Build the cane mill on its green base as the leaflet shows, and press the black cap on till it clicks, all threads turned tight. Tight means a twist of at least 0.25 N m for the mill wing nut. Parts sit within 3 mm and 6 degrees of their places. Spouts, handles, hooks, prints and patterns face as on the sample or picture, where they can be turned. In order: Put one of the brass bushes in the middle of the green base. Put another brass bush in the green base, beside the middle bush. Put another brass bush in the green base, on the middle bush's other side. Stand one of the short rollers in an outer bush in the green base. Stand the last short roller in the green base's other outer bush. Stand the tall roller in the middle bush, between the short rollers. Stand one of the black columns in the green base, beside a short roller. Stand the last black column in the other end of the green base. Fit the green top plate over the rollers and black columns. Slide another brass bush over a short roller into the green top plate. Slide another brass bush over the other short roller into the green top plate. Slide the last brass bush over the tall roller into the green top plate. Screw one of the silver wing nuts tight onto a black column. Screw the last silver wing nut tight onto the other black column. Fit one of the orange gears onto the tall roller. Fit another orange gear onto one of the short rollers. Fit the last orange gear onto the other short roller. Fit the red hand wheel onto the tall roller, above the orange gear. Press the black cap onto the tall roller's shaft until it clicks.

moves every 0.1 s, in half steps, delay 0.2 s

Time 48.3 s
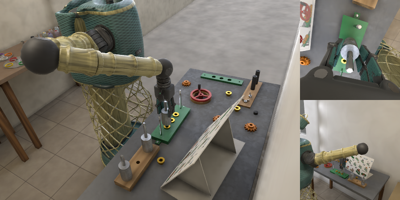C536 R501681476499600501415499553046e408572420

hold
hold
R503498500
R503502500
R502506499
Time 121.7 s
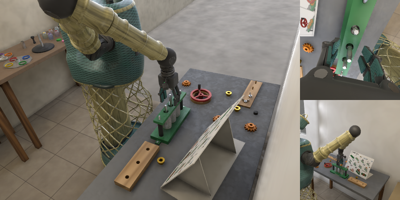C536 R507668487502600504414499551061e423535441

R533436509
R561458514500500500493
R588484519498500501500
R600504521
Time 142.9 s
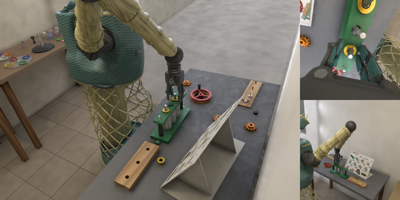C536 R515674498499600501414499551045e445528453

R490420469500480500500e406502474
R485438450500470500509e408518464
R482464440500466500500e417532459
R480482438500464500500e431538461
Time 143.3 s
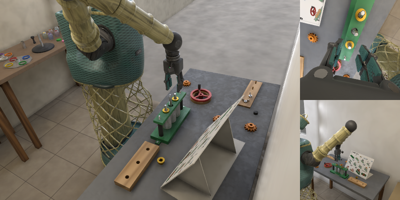C536 R513657494500600501409499542045e425528448

R480496441498462501500e443542462
R480502441498462501500
R480508441498464501500
R482512440498464501500
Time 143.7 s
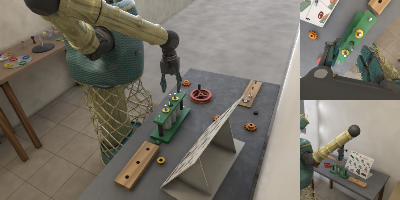C536 R508654479500600501401500512054e411537439

R482518440500462500500
R482520440500462500500e455550470
R480524441497464500500e459550472
R480526441497464500500
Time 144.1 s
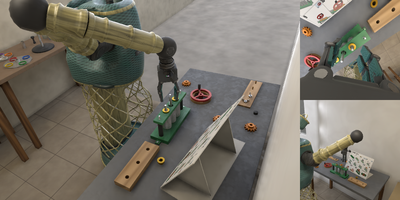C536 R505657468500600501401500487054e401547433

R481528443498464501500
R480530441498464501500
R482534440499464498500
R480538441499462498500e468552483
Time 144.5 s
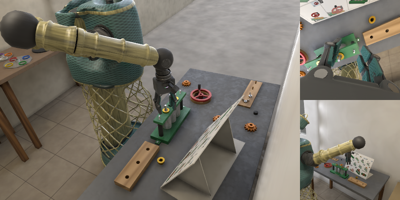C536 R500663455499600501408500461054e393557428

R480542441498462501500e470550483
R480546441498464501500e474546485
R482552440498464501500e477546485
R481556443500464500500e484544487
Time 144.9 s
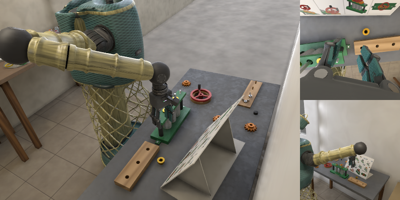C536 R496671442500600501422500437054e386568424

R483568444499464498500e490542488
R484576449497468500500e497538487
R488572463497478500500
R495558481500488500500
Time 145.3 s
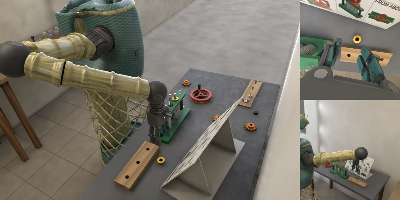C536 R492685429500600501442501419054e384577421

R499532496500494500500
R500510500
hold
hold
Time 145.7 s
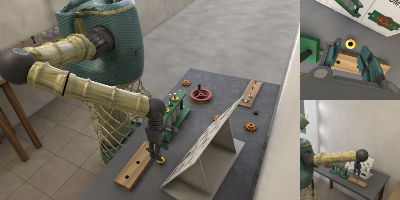C536 R491696425500600501449501414054e386579420

hold
R503514500
R503530500
R504542499e522514492
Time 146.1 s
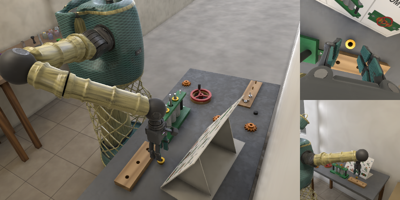C536 R491697425500600501449500414054e387579420

R503544497e519516492
R502536499499500498500
R501522502
R500510503
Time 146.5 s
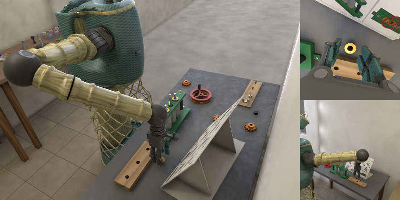C536 R492705424499600501449500414054e391582419

hold
hold
R501498502500500500460
R501498502500500500460
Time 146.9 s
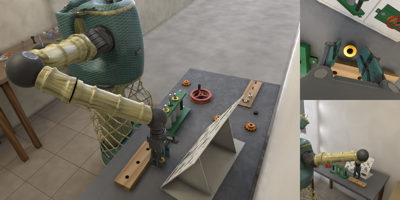C536 R492707424500600500449500414054e392582418

R501498502500500500460
R498500501500500500469
hold
hold
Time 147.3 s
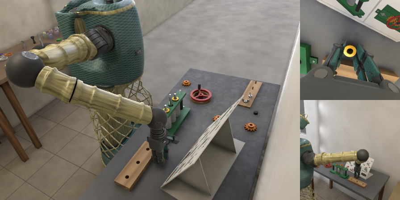C536 R492707424500600500449500414030e392582418

R501500502
hold
hold
hold
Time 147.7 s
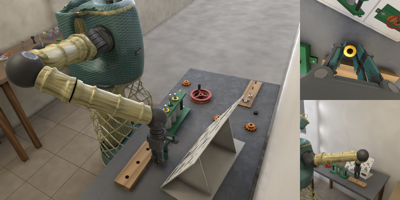C536 R492707424500600500449500414030e392582418

hold
R501474502
R502446506500502500500
R504420517500508500500e470480511
R506408529500516500500e470476514
R509404539501524502500e481468515
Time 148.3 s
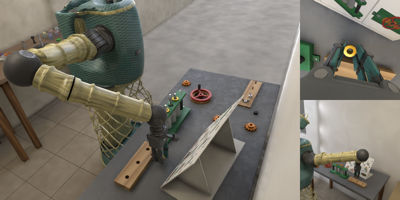C536 R492700425500600500448500415030e388579420

R514408548501528502500e494462515
R517416556501532502500e504456515
R515426560501534502500e510454515
R515436563500536500500e516454516
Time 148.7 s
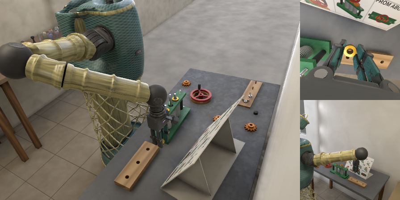C536 R494680434500600500433501425030e385571423

R515442560500536500500e518456516
R515448560501536502500e523456515
R517456561501536502500
R518460560500536500500
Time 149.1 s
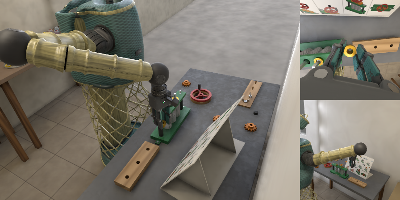C536 R498665448500600500414500449030e389561427

R517462561502534499500
R515466560502534499500
R515470560500536500500e532458520
R517474561501536502500
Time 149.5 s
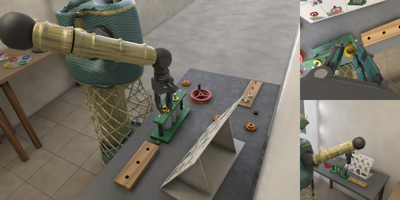C536 R501658459500600500405500470030e395551431

R518478560503534500500
R517482558502534499500
R515488560500536500500
R515496560500536500500e547458529
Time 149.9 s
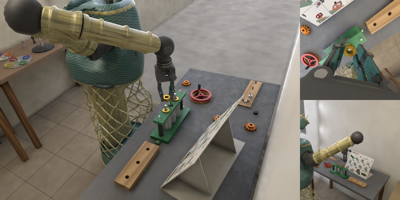C536 R504653472499600501400499496030e404541437

R517506558500534500500e549466525
R511522545502526499500e548478517
R507532528502516499500e542488510
R503522513502508499500
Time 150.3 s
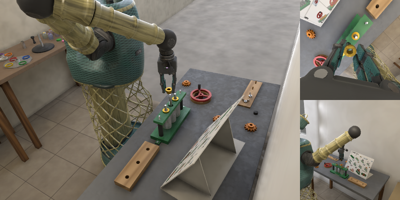C536 R507653485499600500402499522030e415533443

R501508504
hold
hold
hold
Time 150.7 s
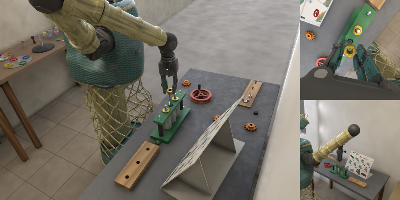C536 R508657487500600501404500527030e418532443

R500508500
R500520500
R501536502
R501550502
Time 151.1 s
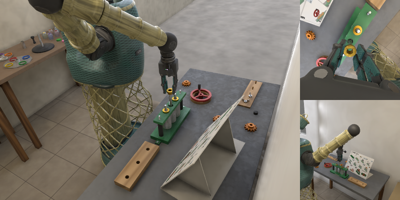C536 R508658487500600501404500527030e419533443

R501558502e539518491
R500556500e539520491
R500546500e533514493
R500534500e526510497
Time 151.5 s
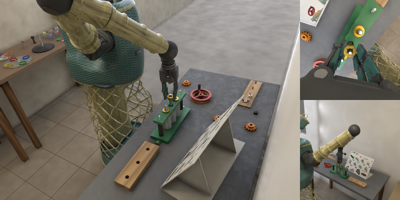C536 R508669487500600501404499527030e428536441

R500526503e522508498
R501522502e519508498
R500514500e512506498
Re504504499
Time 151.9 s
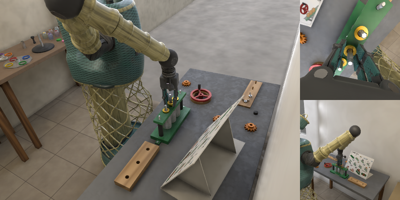C536 R508676487500600501404499527030e433537441

hold
hold
R500512500
R500518500
R501518502
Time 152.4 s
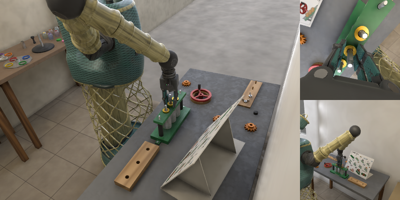C536 R508677487500600501404500527030e433538441

hold
hold
R500506500
R500502500500500500515
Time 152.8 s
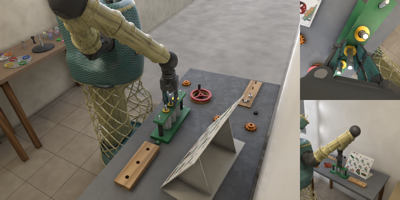C536 R508678487500600501404500527030e434538441

R500500500
hold
hold
R501498502
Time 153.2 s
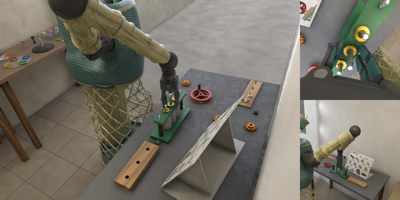C536 R508678487500600501404500527045e434538441

hold
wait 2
R500476500
R500450500e460488502
R498428501e446484503
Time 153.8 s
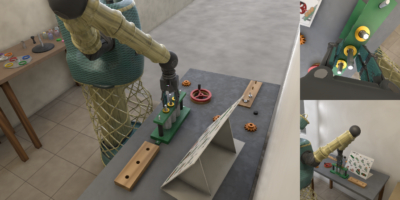C536 R508676487500600501404500527045e432537441

R500420503e445480509
R512424505501496502500e460482512
R529438510501490502487e489486512
R556460518500480500500e535492510
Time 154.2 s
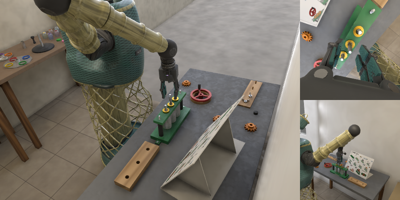C536 R509660487500600501403500526045e421533443

R582480524500470500500e574500512
R594498529498466501500e597508511
R598510531500464500500
R598516531502464499500
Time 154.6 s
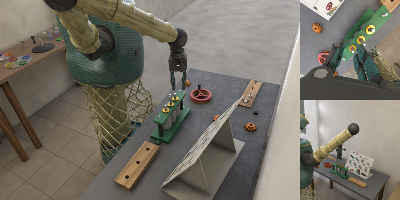C536 R524655492499600500400499506032e434532445

R597520529502464499500
R597524529499464498500
R598528531499464498500e595538515
R599530530500464497500
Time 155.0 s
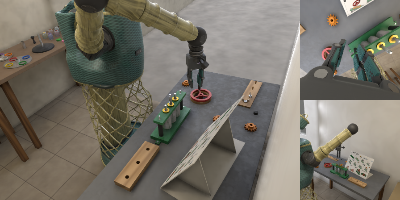C536 R545659498499600500402499480032e456537449

R598532528500464497500
R597534529500464497500
R597536529500464497500
R597538529500464497500e583558522
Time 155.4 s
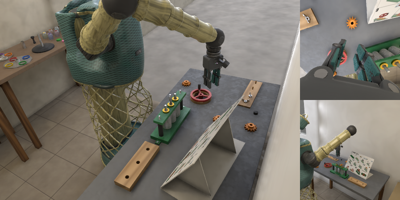C536 R566666504499600500411499454032e476547453

R595542528499464498500e582562524
R594544526499466498500
R595546528500466497500
R593548527500466497500
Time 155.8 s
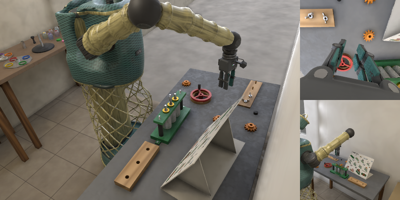C536 R586674511499600500426499433032e494559459

R588554526499466498500
R584558524499468498500e563572536
R577562522500472497500e559576534
R555558514500480497500e543560527
